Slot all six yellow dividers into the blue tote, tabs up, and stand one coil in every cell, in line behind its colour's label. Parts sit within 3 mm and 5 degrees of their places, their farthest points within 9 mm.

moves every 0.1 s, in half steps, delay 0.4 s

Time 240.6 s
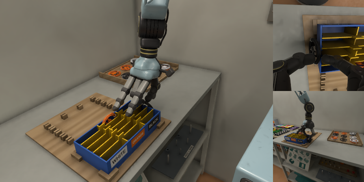C529 R497601403490599488437484424013t500481658i530624657m500517660r470623659e526435353

Rt500500499m500499499
Rt500502498i500498502m500495497r500501499
Rt500504496i500493506m500491494r500498502
Rt500507496m500489494r500494505
R500498500i500492506r500491507
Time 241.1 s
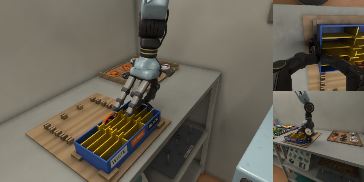C529 R497601403489599488437484424006t500485659i530624657m500514661r470622659e526435353

R502492501t500507496i500492506m500489494r500491507
R504484505t500508495i500492506r500494504
R507466507498502499500i500492505m500490495r500497502
R506450509i500492505
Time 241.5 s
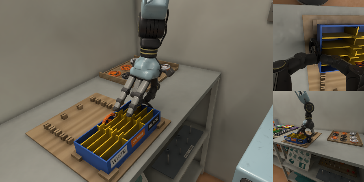C529 R497601403489599488437484424005t500484658i530619662m500513660r470618663e526435353

R504436508500506500500i500492505r500496502
R502434504500512500500i500492505e536472462
R499444502499522502500i500492505r500496502e531476463
R494460498499530502500i500493503r500495503
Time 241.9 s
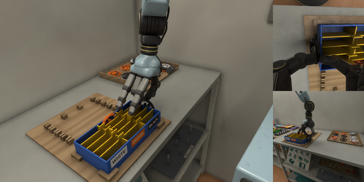C529 R498596404490599487436484425005t500484659i530609669m500512659r470609669e529432350

R491472496499536502500i500496502r500494503
R489476495500540500500
R487480494499540502500i500497501
R484482491499540502500i500497501r500497501
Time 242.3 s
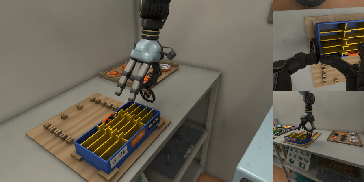C529 R498584405487599489429483432005t500484659i530600674m500512659r470605672e536427344

R483484493501540503500
R480484491501538503500m500490496r500497501e503494471
R478486490501538503500
R477488491499540502500
